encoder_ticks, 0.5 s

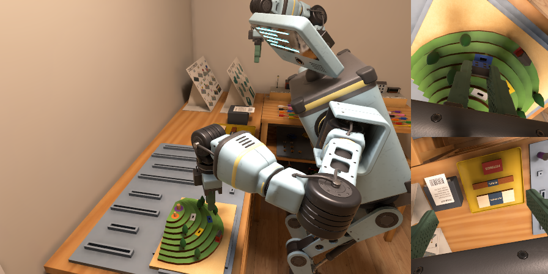R joints 26 142 42 105 149 -97 42, 352 -251 395, 0 0 -100, 0 100 0, 110. L joints 128 80 -90 115 95 -96 58, 427 419 106, 0 -1 -100, -38 92 -1, 20. Torso joints 355. Base. Camera 288 1016 635, 21 -86 -46, -97 -23 -2
2343,3661,2522,3245,3740,939,2529,110,3503,2954,1029,3357,3128,956,2710,20,355,0,0,2048

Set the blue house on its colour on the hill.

2343,3662,2522,3245,3740,939,2529,110,3473,2962,1017,3350,3101,988,2710,17,355,0,0,2048
